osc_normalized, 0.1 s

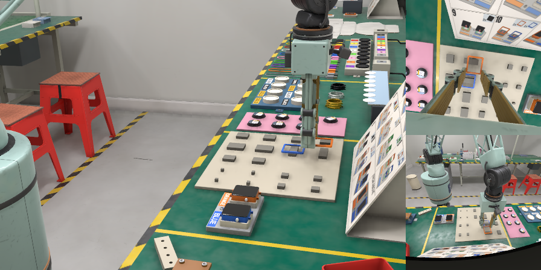R 476 -632 867, 1 0 -100, -100 0 -1, 49. Camera -788 -753 1371, 89 28 -37, 28 -96 -4

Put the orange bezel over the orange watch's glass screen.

[-0.104, 0.050, 0.014, 0.000, 0.000, 0.000, 0.48]
